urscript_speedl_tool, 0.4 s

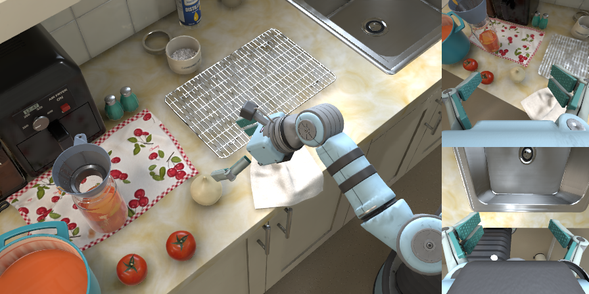R 515 847 1083, 0 100 0, 78 0 63, 120. L -34 838 540, -66 70 26, 43 8 90, 120. Camera 1061, -5 83 55, 100 6 0

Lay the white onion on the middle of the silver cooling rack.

speedl(in_tool([-0.002, 0.000, 0.097, 0.00, 0.00, 0.00]), a=5) # right
rq_move(0) # right
speedl(in_tool([-0.068, 0.007, 0.068, 0.00, 0.00, 0.00]), a=5) # left
rq_move(0) # left
